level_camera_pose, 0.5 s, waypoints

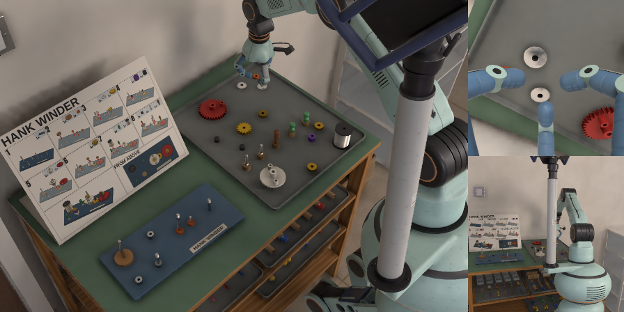R 73 1110 1257, 0 100 0, -61 0 -79, 36, tips 0 -31 134, 21 12 132, -20 12 133. Base. Camera 1162, 0 76 65, 100 0 0
R518777564500600500439500421036t500500500i500500500m500500500 B500500500

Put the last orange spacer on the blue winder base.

R518777573500600499405500468029t500509499i498499500m502499499
